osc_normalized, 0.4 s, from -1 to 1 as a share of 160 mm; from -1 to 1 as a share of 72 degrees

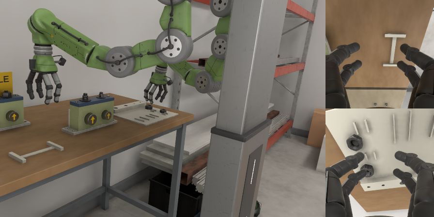R 462 -276 75, 17 -2 -98, 15 99 1, 52, tips 18 -34 146, 18 34 147, -18 34 147, -18 -34 146. L 487 352 164, -1 0 -100, -100 -1 1, 70, tips 18 43 146, 18 -43 146, -18 -43 146, -18 43 147. Base. Camera -428 957 426, 54 -80 -25, -81 -58 9

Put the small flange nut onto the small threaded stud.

[-0.054, -0.307, -0.122, -0.001, -0.014, 0.009, 0.17, 0.000, 0.000, 0.000, 0.000, 0.000, 0.000, 0.000, 0.000, 0.000, 0.000, 0.000, 0.000, 0.000, -0.002, 0.001, 0.000, 0.000, 0.000, -0.11, 0.000, 0.000, 0.000, 0.000, 0.000, 0.000, 0.000, 0.000, 0.000, 0.000, 0.000, 0.000, 0.000, 0.000, 0.000]
